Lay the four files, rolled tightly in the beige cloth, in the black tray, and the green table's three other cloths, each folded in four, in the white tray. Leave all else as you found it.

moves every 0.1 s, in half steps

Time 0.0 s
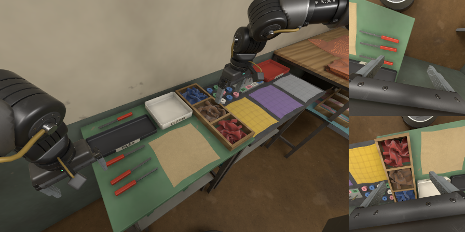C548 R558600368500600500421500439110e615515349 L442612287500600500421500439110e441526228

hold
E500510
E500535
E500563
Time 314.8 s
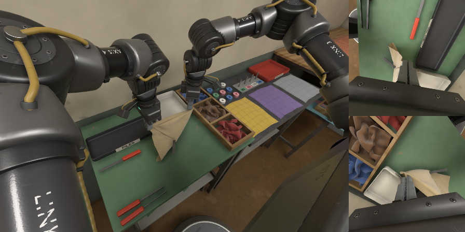C548 R521617369499600500493500400001e580529374 L481617340500600500441500581002e457526285

R499500516 L498500518
R500500507501502498500 L499500509
R501498503
R500498500500500500500
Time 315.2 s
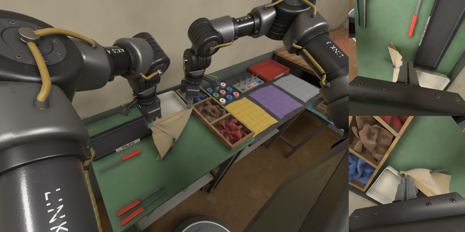C548 R521617370500600500492500400001e579529374 L481617341500600500442499581002e459527287

hold
hold
hold
hold
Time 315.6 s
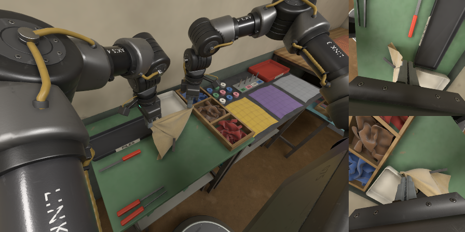C548 R521617370500600500492500400001e580529374 L481617341500600500442499581002e459527287

hold
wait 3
R502502497 L502502497
R505506492 L505506492
R510510485 L511510486
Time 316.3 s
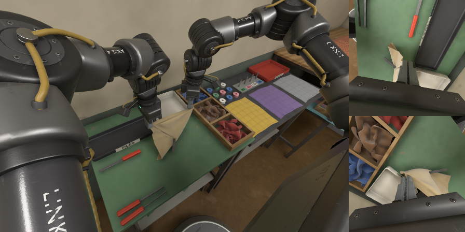C548 R522618370500600500492500400001e580529374 L482618341500600500442499581002e458527287

R516512479500498500500 L515512481498500499500
R520516472e510502504 L519516474
R521518471498498499500 L521518471
R525520468498496499500 L524522470
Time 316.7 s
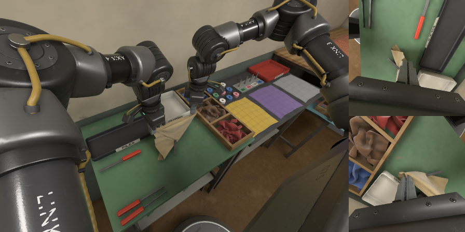C548 R525621365500600500493500400001e582530375 L485621336500600500442500581002e456529286

R526522467 L525524468
R525524468 L524522470
R522524469500498500500 L521520471
R521522471500496500500 L520522472
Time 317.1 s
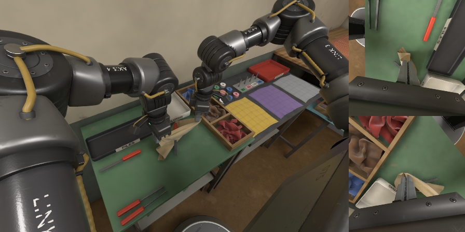C548 R530625359500600500494500400001e584533377 L490625330500600500442500581002e454531286

R520520472500496500500 L520522472
R519522474500496500500 L519522474
R519524474 L519524474
R519524474500496500500 L519526474
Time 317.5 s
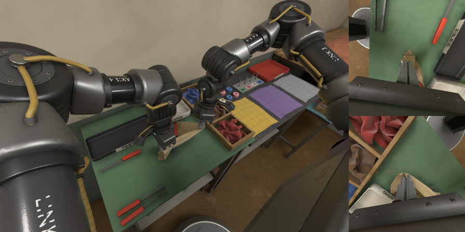C548 R535631352500600500497500400001e584537378 L494631324500600500442500581002e453535286

R520526472498496499500 L519524474e498514503
R520526472498496499500 L520524472e504508505
R520524472500496500500e494512501 L520526472e501514506
R519522474500496500500e493510500 L519524474e500518504
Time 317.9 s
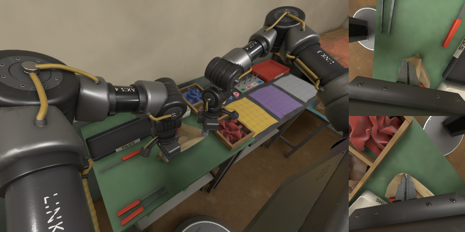C548 R539636346500600500500500400001e583540378 L498636318500600500442500581002e454538288

R519522474500496500500 L518522476e501518506
R519522474500496500500 L518520476e501516506
R519520474500496500500 L519520474e501514506
R519520474500496500500 L519520474
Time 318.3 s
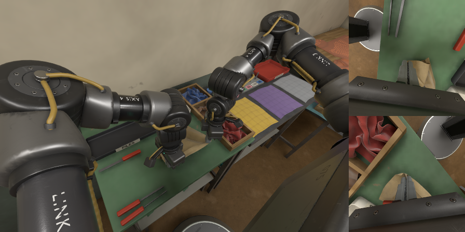C548 R543641341500600500503500400001e581544378 L502641313500600500442500581002e454542289

R520518472500494500500 L520520472
R521518471500494500500 L521520471
R520518472500494500500 L517518473
R519518474 L516516475
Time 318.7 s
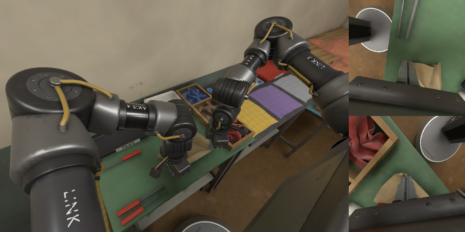C548 R547645335500600500507500400001e579548378 L506645307500600500442500581002e456545290

R517514477500496500500 L516514479
R512510484 L512510484
R506506490500498500500 L508506488
R503504495
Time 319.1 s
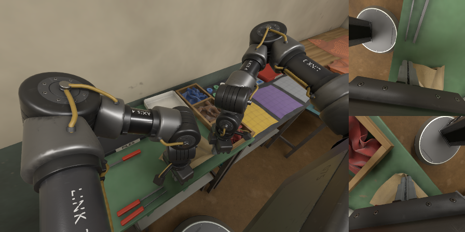C548 R549647331499600500509500400001e577550378 L508647304500600500442500581002e457548291

hold
L500500500
hold
hold
R501506498 L500506500
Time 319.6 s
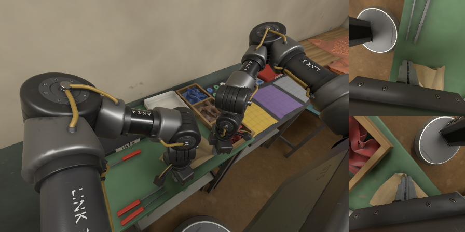C548 R549648331499600500509500400001e577551378 L509648303500600500442500581002e457548291

R501514498 L500512500
R501518498 L501514498
R503518499501500498510 L501514498501502498500
R504512500501498498506
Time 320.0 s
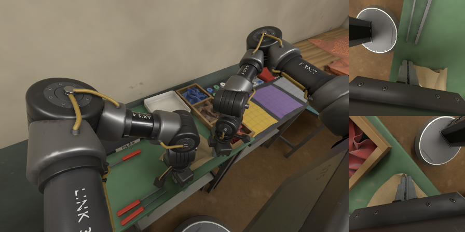C548 R550651331500600500510500400007e576554378 L509651303501600500443500582002e457550292

R504504500500498500508 L500502500
R509498501
R513498501500498500509
R512500503500496500500
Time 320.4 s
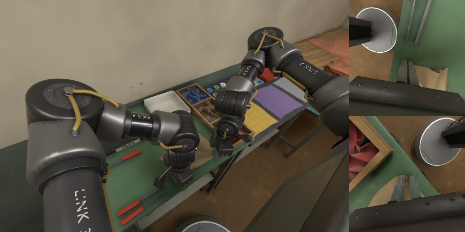C548 R552651331500600500511500401014e578554378 L509651303501600500443500582002e457551292

R511498502500494500504
R507484504500490500500
R499470509500484500504
R492462512500476500500
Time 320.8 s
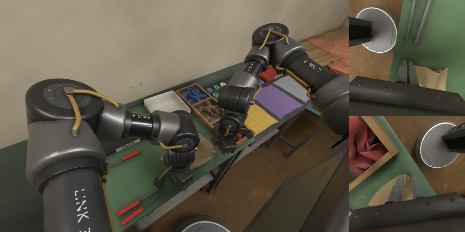C548 R553647333500600500520500402022e580552379 L509651303501600500443500582002e457551292

R489460514500470500500
R485474519500468500500e512468500
R479490522500468500500
R473500523500468500500
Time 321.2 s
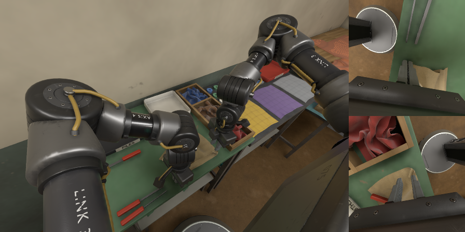C548 R549643337500600500543500410022e582546379 L509650303501600500443500582002e457551292

R469500526500466500503
R467500526500464500500
R463500528500464500504
R460500529500464500500
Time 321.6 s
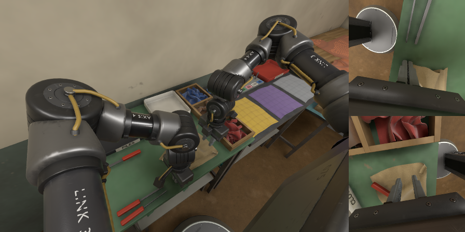C548 R542643343500600500565500424026e582546379 L509650303501600500443500582002e457551292

R459500531500462500500
R459500531500464500500
R457500530502466501500
R458500528502466501503
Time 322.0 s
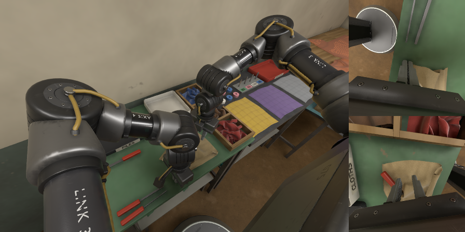C548 R533643349500600500582500443029e579546378 L509651303501600500443500582002e457551292

R461500527500468500500
R463500524500472500500e479490492
R467500522502476501500
R472498518502480501500
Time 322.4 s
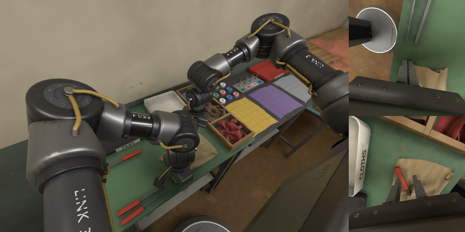C548 R525643355500600500592500461029e575545376 L509651303501600500443500582002e457551292

R477498514500484500500
R484500511500488500503
R490500508500492500500
hold
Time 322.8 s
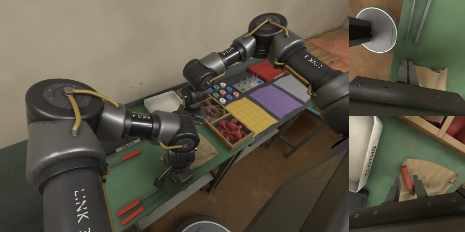C548 R522643357501600500595499468032e572544375 L509651303501600500443500582002e457551292

hold
hold
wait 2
R499508497
R496516495500498500497
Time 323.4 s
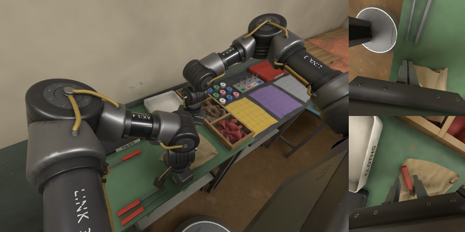C548 R522643357500600500595500468032e572545375 L509650303501600500443500582002e457551292

R495526492
R496532491502498501500
R496534491501498503500
R496526491499498502500
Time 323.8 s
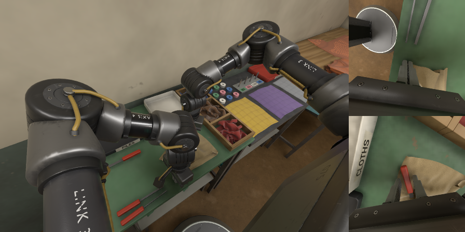C548 R521650355500600500595500470029e570550375 L509651303501600500443500582002e457551292

R499516494
hold
hold
R500498500500500500494
R500500500
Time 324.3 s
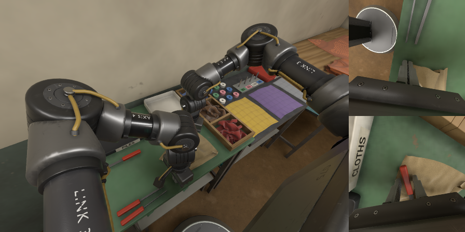C548 R521652354500600500595500470029e570551375 L509651303501600500443500582002e457551292

hold
hold
R498500499500500500493
hold
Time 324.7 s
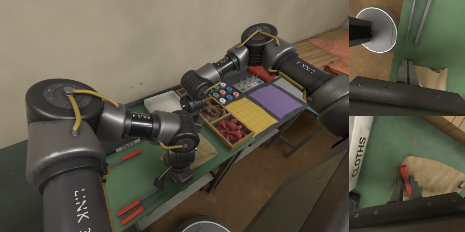C548 R521652354500600500595500470016e569551375 L509651303501600500443500582002e457551292

hold
R500500500500500500493
hold
R500500500500500500492
hold
R500500500500500500492
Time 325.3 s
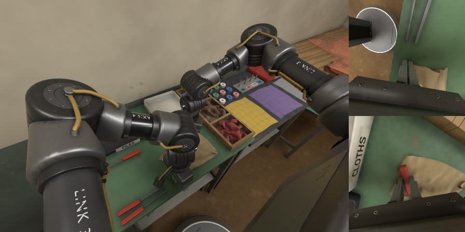C548 R521652354500600500595500470015e569551375 L509651303501600500443500582002e457551292

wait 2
R502498501
hold
R502496508
R505494515
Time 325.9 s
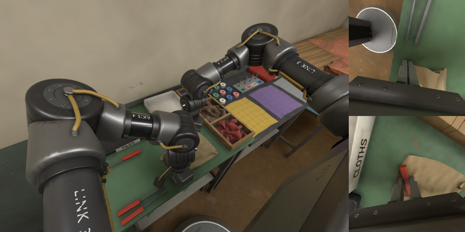C548 R521651355500600500595500470015e570551375 L509651303501600500443500582002e457551292

R506492520
R508490521
R508490521
R506490520
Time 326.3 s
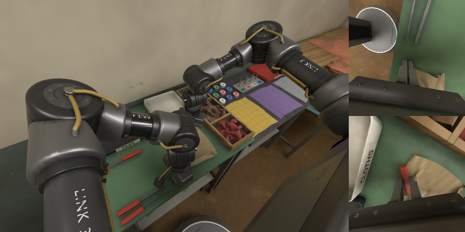C548 R523650360500600500595500470015e573550376 L509650303501600500443500582002e457551292

R506490520
R505488518
R505486518
R504486519
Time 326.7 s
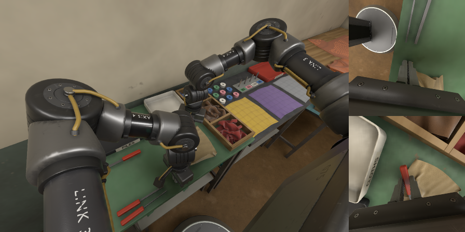C548 R524647364500600500596500470015e575548377 L509650304501600500443500582002e457551292

R506486520
R507486519
R505486518
R505486518
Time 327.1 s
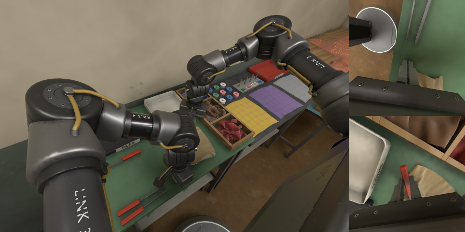C548 R525645367500600500596500470015e578546378 L509650303501600500443500582002e457551292

R506488520
R507488523e507486500
R508488524
R508488524
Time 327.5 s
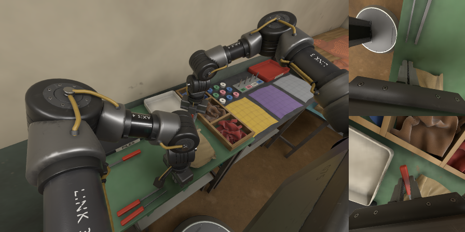C548 R527642372500600500595500470015e580544378 L509651303501600500443500582002e457551292

R507488523
R506490520
R504492517
R502496511
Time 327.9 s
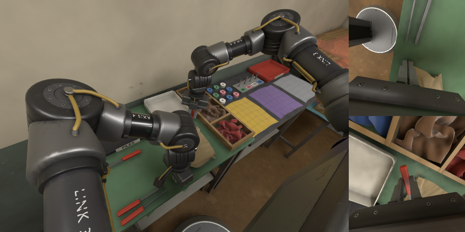C548 R528640377500600500595500470015e582542378 L509651303501600500443500582002e457551292

R502498504
hold
hold
hold
R489498491500506500500 L500500500501498498500
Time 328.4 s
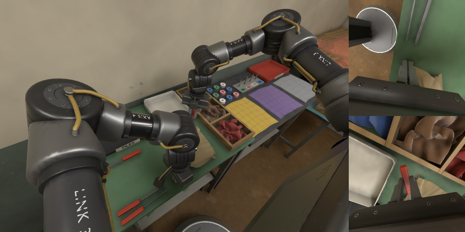C548 R528640377500600500595500470015e583542378 L509651303501600500443500582002e457551292

R475498479500516500500 L500498500506498494500
R460496465500526500500 L498498499509500489500
R446496454501532498500 L498496499510500488500
R440496450501532498500 L498496499510500488500
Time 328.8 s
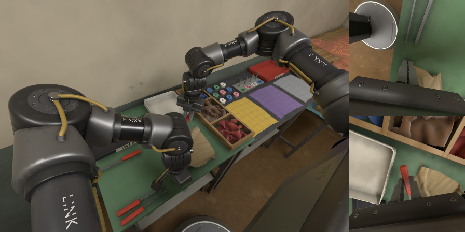C548 R522640372500600500590500457015e575543376 L509650303506600504442500582002e452552288

R440498450500530500500 L498496499510498488500
R442500449500526500500e441504474 L500498500508500488500e470504476
R442500449500524500500e438500467 L500498500506500490500
R438500444500522500500e434504462 L500498500507500493500
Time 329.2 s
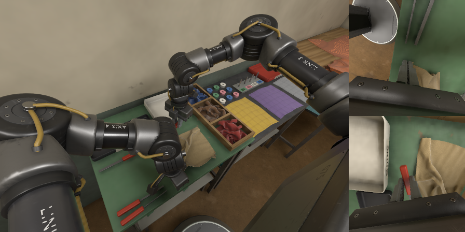C548 R508639360501600500578500438015e562545371 L508650304515598511442499581002e445553284

R436500440502522501500e432510459 L501498498507500493500
R434502439503520499500e433516457 L500498500505500492500
R434504439501518498500e429512448 L500498500505500492500
R434506439501518498500e429500440 L500498500505500492500
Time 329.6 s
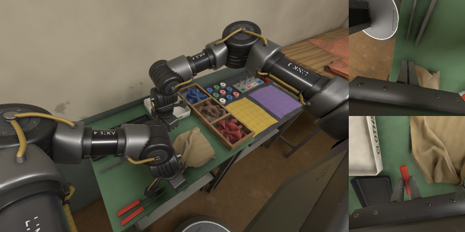C548 R494640347502600501568499427015e547547361 L509649303520597516442499581002e440555280

R437504443503516499500e432494435 L501498498504500493500
R440504445502514501500 L501498498503500495500
R445506448502512501500 L500500500504500498500
R451508454501508498500
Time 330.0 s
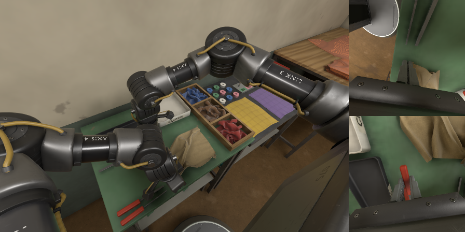C548 R481641336502600502559500420015e534548348 L508649303524595519442499581002e437557277

R455510459501506498500
R455512459503504499500 L501500498
R456516460503504499500
R462520464
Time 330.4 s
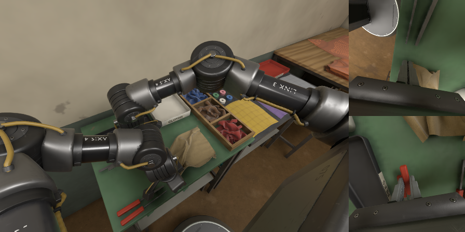C548 R471644327504600503556500417015e525552336 L509649303524595519442499581002e437557277

R464520470503502499500e466532445 L500500500
R471518479503502502500e477558462
R489518491502502501500e494574484
R506522502499500497500e503560495
